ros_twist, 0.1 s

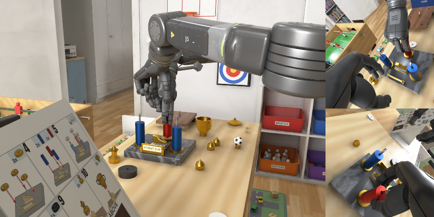R 536 -340 844, 4 -1 -100, 18 98 0, 21, tips 15 27 124, 24 62 125, 7 63 125, -10 43 56, -22 42 51. L 568 -164 940, -12 -7 -99, -49 87 0, 44, tips 15 -17 124, 24 -77 125, 6 -76 126, -10 -40 66, -22 -39 59. Base. Camera 596 604 1125, -4 -97 -25, -100 5 0

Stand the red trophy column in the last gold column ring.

right_twist: {linear: {x: 0.003, y: 0.004, z: -0.018}, angular: {x: 0.00, y: 0.00, z: 0.00}}
right_gripper: {position: 0.005}
right_thumb: {thumb_x: 0.000, thumb_y: 0.000, thumb_z: 0.000}
right_index: {index_x: 0.000, index_y: 0.000, index_z: 0.000}
right_middle: {middle_x: 0.000, middle_y: 0.000, middle_z: 0.000}
right_ring: {ring_x: 0.000, ring_y: 0.000, ring_z: 0.000}
right_little: {little_x: 0.000, little_y: 0.000, little_z: 0.000}
left_twist: {linear: {x: 0.000, y: 0.000, z: 0.000}, angular: {x: 0.00, y: 0.00, z: 0.00}}
left_gripper: {position: 0.045}
left_thumb: {thumb_x: 0.000, thumb_y: 0.000, thumb_z: 0.000}
left_index: {index_x: 0.000, index_y: 0.000, index_z: 0.000}
left_middle: {middle_x: 0.000, middle_y: 0.000, middle_z: 0.000}
left_ring: {ring_x: 0.000, ring_y: 0.000, ring_z: 0.000}
left_little: {little_x: 0.000, little_y: 0.000, little_z: 0.000}
cmd_vel: {linear: {x: 0.000, y: 0.000}, angular: {z: 0.00}}
